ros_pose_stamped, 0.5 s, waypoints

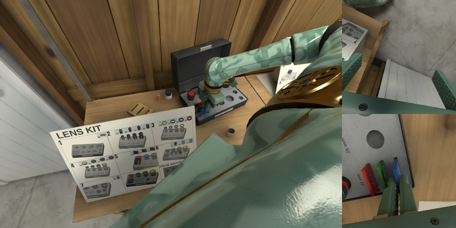R 299 -443 898, 0 0 -100, -96 26 0, 5. L 363 268 1127, -1 1 -100, 30 95 1, 110. Base. Head -42 55. Camera 95 -49 1444, 43 -38 -82, -67 -74 0
right_pose: {position: {x: 0.2993, y: -0.4432, z: 0.8978}, orientation: {x: -0.607, y: 0.795, z: 0.002, w: 0.002}}
right_gripper: {position: 0.0047}
left_pose: {position: {x: 0.3627, y: 0.2675, z: 1.1271}, orientation: {x: -0.150, y: -0.989, z: -0.003, w: 0.003}}
left_gripper: {position: 0.1100}
base: {forward: 0.0000, left: 0.0000, turn_left: 0.000}
head: {pan: -0.734, tilt: 0.959}

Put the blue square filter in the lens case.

right_pose: {position: {x: 0.2998, y: -0.4432, z: 0.8917}, orientation: {x: -0.607, y: 0.794, z: 0.001, w: 0.001}}
right_gripper: {position: 0.0000}
left_pose: {position: {x: 0.3626, y: 0.2676, z: 1.1271}, orientation: {x: -0.151, y: -0.989, z: -0.003, w: 0.003}}
base: {forward: 0.0000, left: 0.0002, turn_left: 0.001}
head: {pan: -0.732, tilt: 0.958}
